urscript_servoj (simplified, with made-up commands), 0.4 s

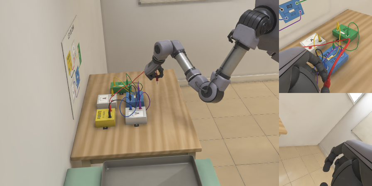R joints 1 14 131 0 -83 15, 470 -340 210, 21 -8 -97, 96 -16 22, 10, tips 16 28 109, 22 64 110, 5 43 74, -11 40 66, -27 37 60. L joints 12 26 116 28 -95 50, 506 345 188, -2 -41 -91, -86 -46 23, 0, tips 14 -35 108, 22 -55 110, 5 -45 63, -12 -43 56, -28 -40 51. Torso joints 599. Base. Camera -711 1582 918, 67 -61 -42, -69 -72 -6
right: servoj([0.0116, 0.2364, 2.2796, -0.0012, -1.4482, 0.2534])
right: rq_move(228)
right: set_thumb([0.016, 0.028, 0.109])
right: set_index([0.022, 0.064, 0.110])
right: set_middle([0.005, 0.043, 0.074])
right: set_ring([-0.011, 0.040, 0.066])
right: set_little([-0.027, 0.037, 0.060])
left: servoj([0.2151, 0.4571, 2.0165, 0.4876, -1.6574, 0.8669])
left: rq_move(255)
left: set_thumb([0.014, -0.035, 0.108])
left: set_index([0.022, -0.055, 0.110])
left: set_middle([0.005, -0.045, 0.063])
left: set_ring([-0.012, -0.043, 0.056])
left: set_little([-0.028, -0.040, 0.051])
set_torso([0.599])
set_base([0.000, 0.000, 0.0000])

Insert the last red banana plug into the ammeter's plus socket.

right: servoj([0.0084, 0.2420, 2.2818, 0.0007, -1.4497, 0.2562])
right: rq_move(227)
right: set_thumb([0.016, 0.028, 0.108])
right: set_index([0.023, 0.064, 0.110])
right: set_little([-0.027, 0.037, 0.059])
left: servoj([0.2121, 0.4557, 2.0194, 0.4878, -1.6591, 0.8682])
left: set_thumb([0.017, -0.043, 0.104])
left: set_index([0.021, -0.047, 0.105])
left: set_little([-0.027, -0.040, 0.051])
set_base([0.071, 0.079, 0.0017])
